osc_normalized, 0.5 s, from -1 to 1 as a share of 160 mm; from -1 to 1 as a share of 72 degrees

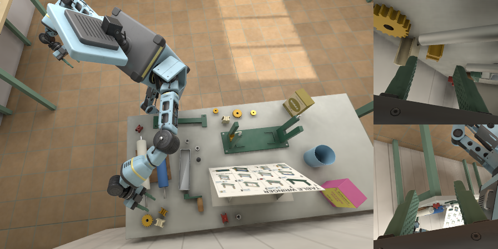R 279 -485 935, -5 77 -64, -100 -7 0, 49. L 578 565 943, -12 74 -66, -98 -19 -4, 49. Base. Camera 423 708 1962, -27 -26 -93, -65 76 -2

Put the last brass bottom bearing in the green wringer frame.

[0.000, 0.000, 0.000, 0.000, 0.000, 0.000, 0.11, -0.005, 0.073, -0.050, 0.022, 0.028, -0.010, 0.10, 0.000, 0.000, 0.000]
